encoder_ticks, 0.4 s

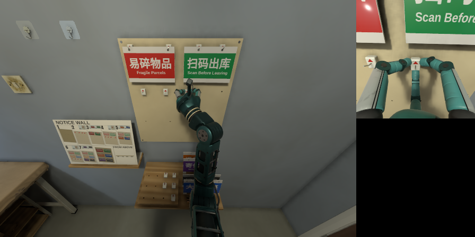R joints -79 47 117 48 -59 99, 115 607 531, 9 100 3, 87 -6 -48, 20, tips 0 -19 151, 16 9 151, -16 9 151. Torso joints 594. Base. Head 86 33. Camera 36 89 734, 6 84 -54, 100 -7 0
1155,2588,3376,2597,1372,3178,20,0,-19,151,16,9,151,-16,9,151,594,0,0,2048,3026,2424

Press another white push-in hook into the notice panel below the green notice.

1150,2604,3318,2611,1398,3144,5,0,4,139,-10,-9,132,10,-8,134,594,0,0,2048,3026,2424
